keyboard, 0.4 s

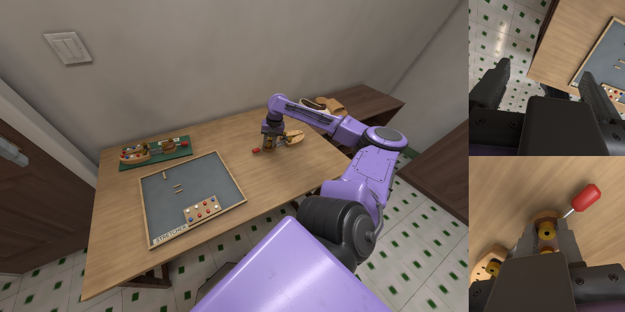R 169 534 550, 0 100 0, -98 0 18, 29. L -533 277 198, 0 100 0, 78 0 63, 94. Base. Head -39 49. Camera 593, 0 75 66, 100 0 0

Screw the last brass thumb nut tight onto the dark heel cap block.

R> x29
